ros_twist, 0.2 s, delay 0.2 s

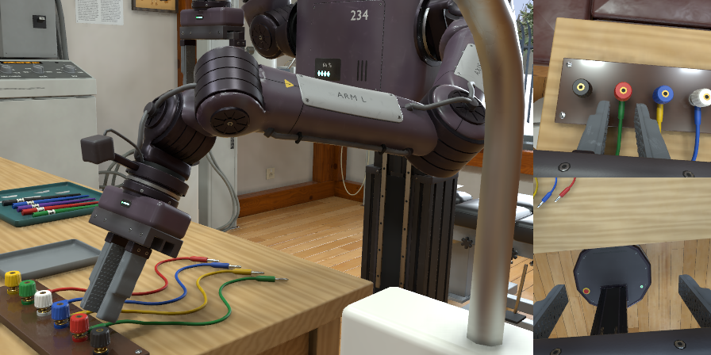R 364 -93 1101, 0 0 -100, 0 -100 0, 110. L 709 148 891, 50 0 -87, 0 -100 0, 24. Camera 1005 693 1151, -69 -70 -20, -72 70 2

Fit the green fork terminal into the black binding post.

right_twist: {linear: {x: 0.000, y: 0.000, z: 0.000}, angular: {x: 0.00, y: 0.00, z: 0.00}}
right_gripper: {position: 0.110}
left_twist: {linear: {x: 0.000, y: 0.001, z: -0.016}, angular: {x: 0.00, y: 0.00, z: 0.00}}
left_gripper: {position: 0.024}
